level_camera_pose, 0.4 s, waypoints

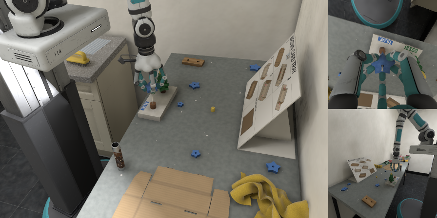R -98 632 914, 0 100 0, 84 0 55, 40, tips 0 -26 146, 26 -8 146, 17 23 146, -17 23 146, -26 -8 146. Base. Camera 1568, -5 64 77, 100 7 0
R475658479500600500584500555040t500500500i500500500m500500500r500500500l500500500 B500500500

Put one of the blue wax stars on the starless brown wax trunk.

R475673479500600500584500555025t500505498i495501498m496495498r503496498l506502498
